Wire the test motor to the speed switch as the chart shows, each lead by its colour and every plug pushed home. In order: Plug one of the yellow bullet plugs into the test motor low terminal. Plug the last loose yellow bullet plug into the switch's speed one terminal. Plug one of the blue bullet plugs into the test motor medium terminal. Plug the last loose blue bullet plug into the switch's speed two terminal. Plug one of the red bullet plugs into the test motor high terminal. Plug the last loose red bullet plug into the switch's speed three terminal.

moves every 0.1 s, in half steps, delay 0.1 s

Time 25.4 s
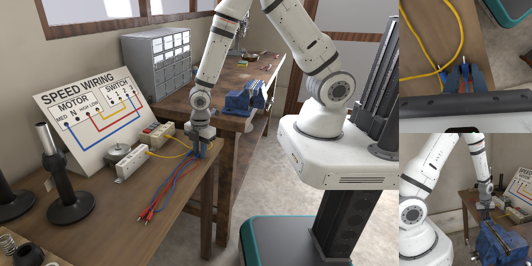C529 R500630433500600500579500438020e537485434

hold
hold
hold
hold
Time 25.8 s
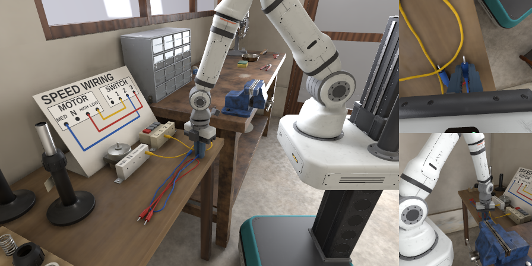C529 R500630433500600500579500438010e537485434

hold
hold
hold
R497488497500498500500
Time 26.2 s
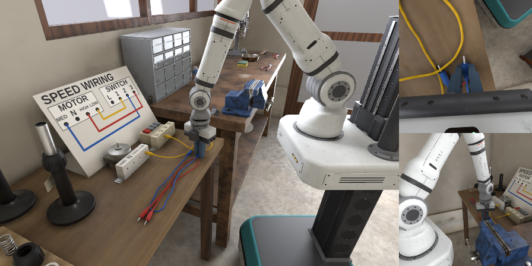C529 R500630433500600500579500438010e537485434

R494474492500492500500
R489452483500480500500
R483436477500466500500
R476424472500450500500
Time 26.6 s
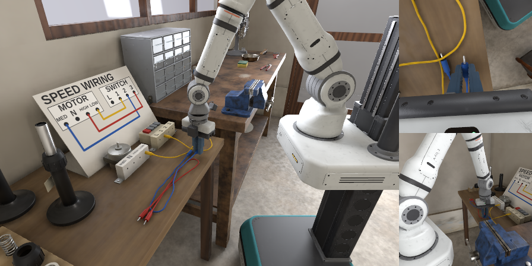C529 R498622431500600500585500447010e541482432

R468420470500440500500
R455424467500436500500
R444436461501434498500
R431456454501434498500
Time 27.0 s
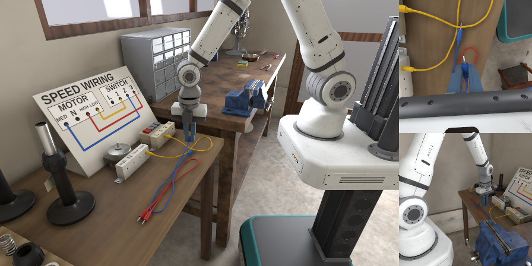C529 R490605424500600500600500491010e550476430

R421476446500436500500
R416498444500436500500
R414514444500434500500
R416528444499434502500
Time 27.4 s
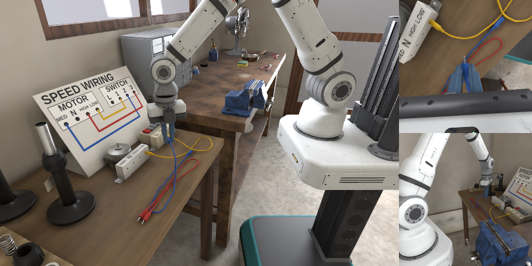C529 R472602412501600501592499539010e544481424

R421538448499436502500
R431548456499436502500
R442558466499438502500
R455560482499448502500
